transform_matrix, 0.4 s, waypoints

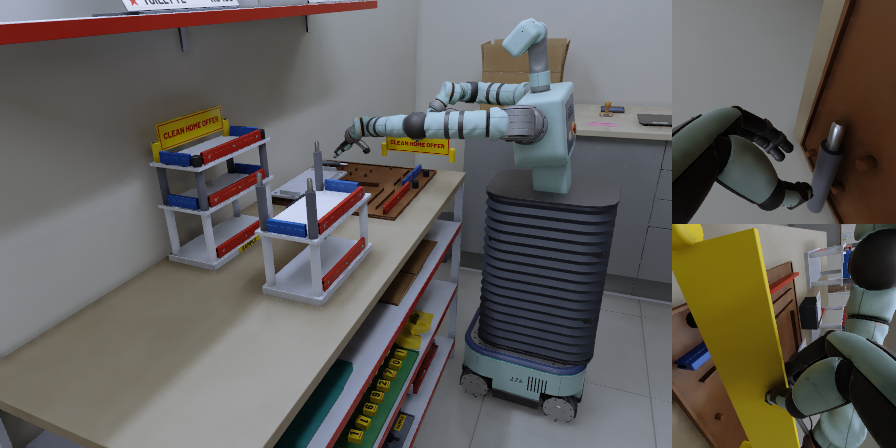R 465 54 1020, 58 3 -82, -6 100 0, 0, tips 13 34 104, 18 44 105, 4 45 105. L 785 104 941, 68 22 -70, -31 95 0, 34, tips 12 -16 104, 17 -63 105, 4 -63 105. Base. Camera -177 1835 1507, 45 -80 -40, -88 -48 -5
right matrix: -0.815 -0.056 0.577 0.465 -0.046 0.998 0.032 0.054 -0.578 0.000 -0.816 1.020; gripper: 0.000; thumb: 0.013 0.034 0.104; index: 0.018 0.044 0.105; middle: 0.004 0.045 0.105
left matrix: -0.660 -0.314 0.683 0.785 -0.219 0.949 0.225 0.104 -0.719 -0.001 -0.695 0.941; gripper: 0.034; thumb: 0.012 -0.016 0.104; index: 0.017 -0.063 0.105; middle: 0.004 -0.063 0.105
base: 0.000 0.000 0.000

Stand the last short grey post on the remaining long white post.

right matrix: -0.815 -0.056 0.577 0.465 -0.047 0.998 0.031 0.054 -0.578 -0.001 -0.816 1.020; thumb: 0.020 0.075 0.074; index: 0.015 0.014 0.085; middle: 0.005 0.029 0.096
left matrix: -0.670 -0.305 0.677 0.786 -0.213 0.952 0.218 0.104 -0.711 0.002 -0.703 0.904; thumb: 0.013 -0.016 0.105; middle: 0.004 -0.062 0.105
